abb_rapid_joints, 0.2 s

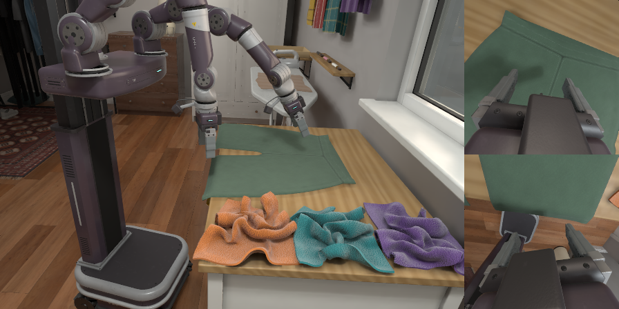R joints -11 43 21 107 0 9 -22, 404 -122 253, 1 0 -100, 54 -84 0, 94. L joints -7 66 23 43 -33 26 57, 680 162 254, 43 18 -88, 38 -93 0, 94. Torso joints 820. Base. Camera 717 -1008 680, -22 87 -43, 96 26 3
T_ROB_R: MoveAbsJ [-10.9,42.9,20.9,106.6,0.4,8.8,-22.0], vmax, fine, tool0;
T_ROB_R: g_MoveTo 94.0;
T_ROB_L: MoveAbsJ [-7.4,66.5,23.2,43.4,-32.6,25.7,56.5], vmax, fine, tool0;
T_ROB_L: g_MoveTo 94.0;
Set_torso [820.3];
Set_base [0.0,0.0,0.0];

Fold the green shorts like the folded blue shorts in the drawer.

T_ROB_R: MoveAbsJ [-10.8,42.7,21.0,106.9,0.5,8.5,-22.1], vmax, fine, tool0;
T_ROB_L: MoveAbsJ [-7.5,65.9,23.7,43.7,-33.0,25.6,57.0], vmax, fine, tool0;
Set_base [48.3,6.8,-5.7];
